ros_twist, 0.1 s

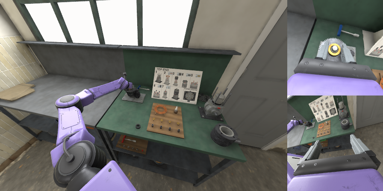R 314 -278 397, 66 56 -50, 53 -82 -21, 94. L 589 671 128, 69 40 -60, 51 -86 0, 41. Head 43 38. Camera 113 59 609, 58 54 -61, 68 -73 0

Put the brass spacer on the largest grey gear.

right_twist: {linear: {x: 0.000, y: 0.000, z: 0.000}, angular: {x: 0.00, y: 0.00, z: 0.00}}
right_gripper: {position: 0.094}
left_twist: {linear: {x: 0.000, y: 0.000, z: 0.000}, angular: {x: 0.00, y: 0.00, z: 0.00}}
left_gripper: {position: 0.025}
head: {pan: 0.00, tilt: 0.00}
